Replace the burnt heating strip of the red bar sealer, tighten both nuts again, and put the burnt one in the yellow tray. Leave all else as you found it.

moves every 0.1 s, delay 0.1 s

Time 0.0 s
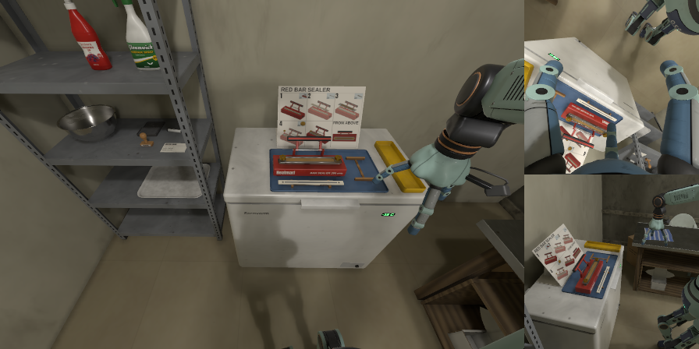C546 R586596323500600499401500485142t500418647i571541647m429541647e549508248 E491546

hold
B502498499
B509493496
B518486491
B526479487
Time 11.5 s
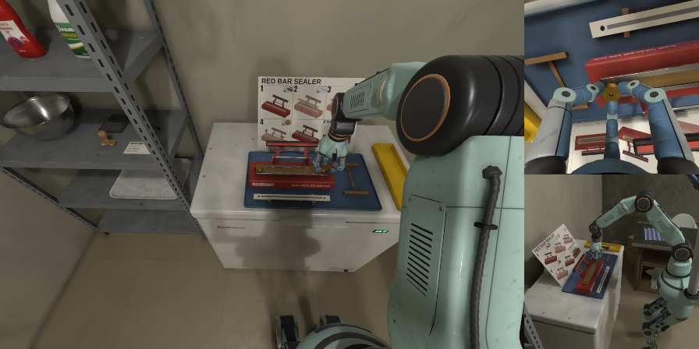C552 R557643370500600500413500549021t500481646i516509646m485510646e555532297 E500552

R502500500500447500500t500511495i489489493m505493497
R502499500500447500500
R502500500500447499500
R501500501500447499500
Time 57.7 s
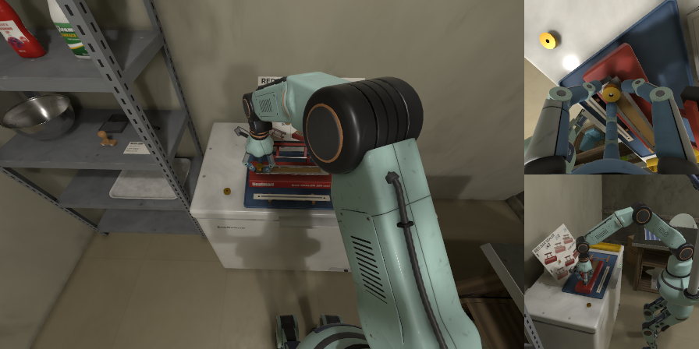C552 R497643371500600500597500523034t500475647i522512647m478513647e528540300 E500552

R500500500500554500500
R500500500500555500500
R500500500499553501500
R500500500500547501500
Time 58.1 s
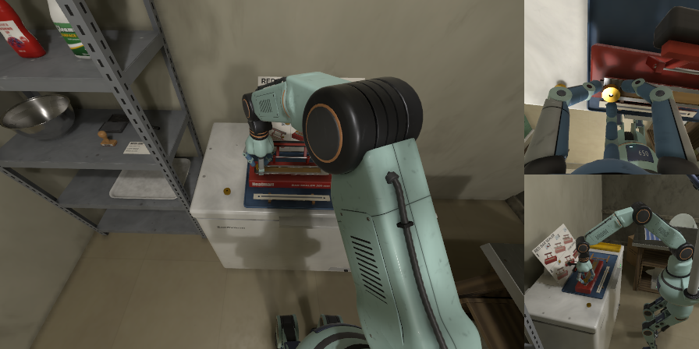C552 R497643371500600500583500445034t500475647i522512647m478513647e528540300 E500552

R500500500500540500500
R499500500500524500500
R500500500
hold
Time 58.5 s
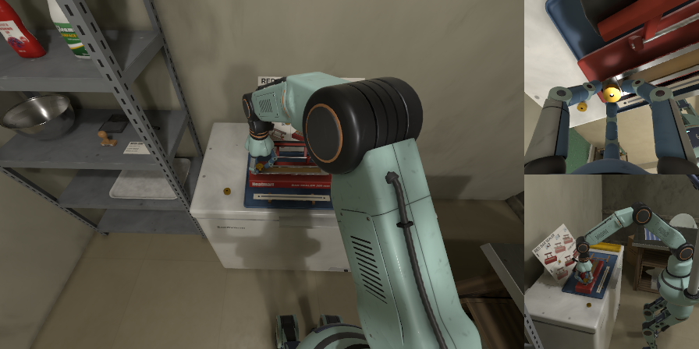C552 R497643371500600500556500417034t500475647i522512647m478513647e528540300 E500552

hold
R500500500500499500500t500506500i496498500m505497500
R500500500500498500500
R500500500500497500500t500506500i496498500m505497500
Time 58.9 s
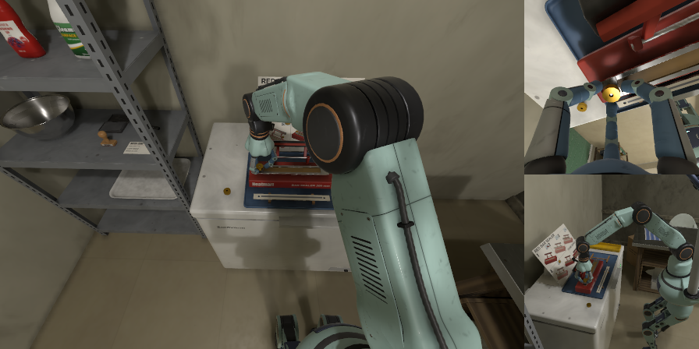C552 R497643371500600500558500418027t500479647i520511647m481511647e528540300 E500552

R500500500500494500500t500506500i496498500m505497500
R500500500500483500500t500501500i496498500m501500500
R500500500500471500500t500500499i498499500
R500501500500459499500t500506498i496497498m507496497
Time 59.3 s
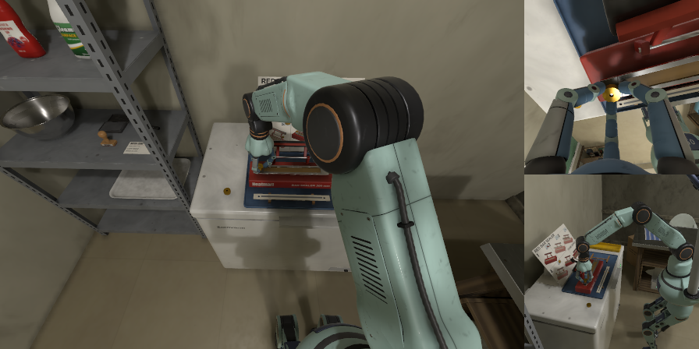C552 R497643371500600500577500436024t500480648i517510647m482510648e529540300 E500552

R500500500500451499500t500510496i492495496m512494495
R500500500500447500500t500511496i492495496m512493495
R501500500500446500500t500511495i491494495m513493494
R501500500501446500500t500511495i490494495m513492493
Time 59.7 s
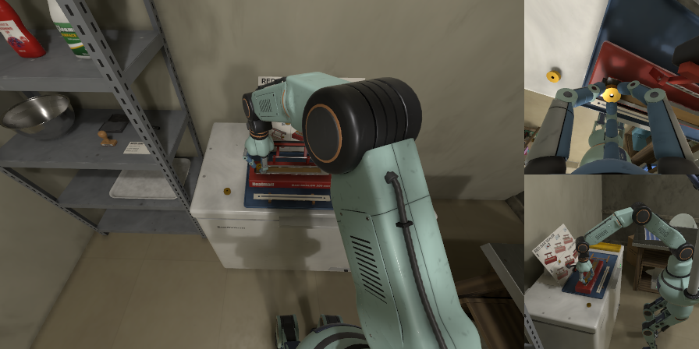C552 R497643371500600500600500508022t500481647i516509646m483510647e528540300 E500552

R501500500501446499500t500512495m514492493
R501499500500446499500i489495495m514491493
R501500500500446499500m513491493
R501500501500446500500i489495494
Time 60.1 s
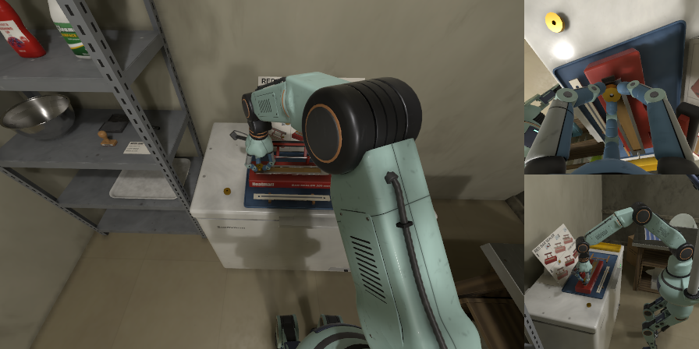C552 R497643370500600500563500578021t500481647i516509646m483510647e528540300 E500552

R501499501500446500500
R501500501500446500500
R501500501501446500500
R501499501501446500500
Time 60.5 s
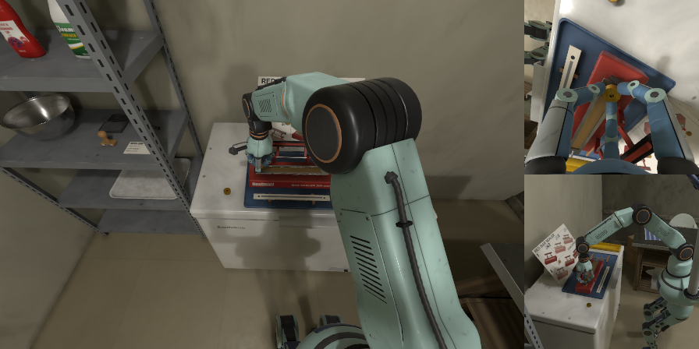C552 R497643370500600500486500599021t500481647i516509646m483509647e528540300 E500552

R501499501501446499500
R501500502501446499500
R500500502500446500500
R500499502500446500500
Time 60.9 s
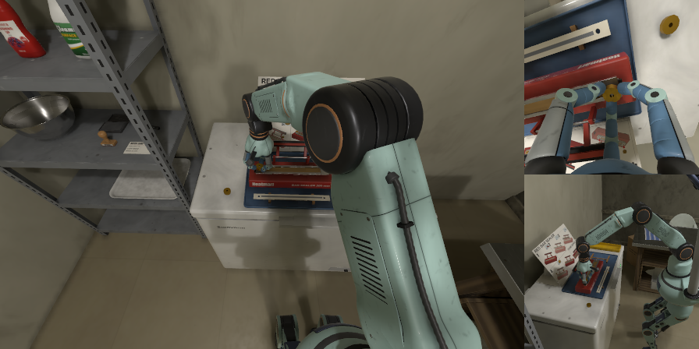C552 R497643370500600500418500557021t500482647i516509646m483510647e528540300 E500552

R500499502501446500500
R500500501501446500500
R500499501501446500500
R499499501501446500500
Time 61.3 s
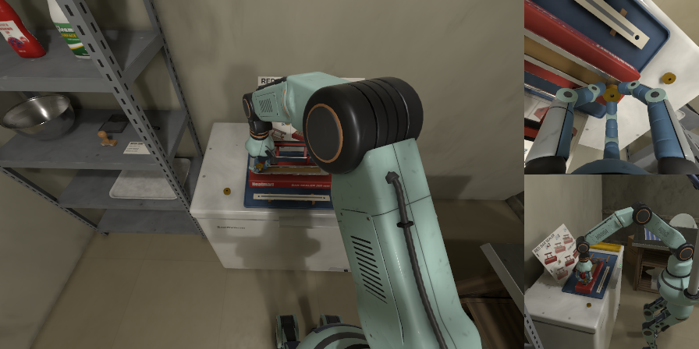C552 R497643370500600500402500479021t500482647i516509646m483510647e529540300 E500552

R499500501501446499500
R499500501500446499500
R499499501500446500500i489494495m512490493
R499499501500446500500
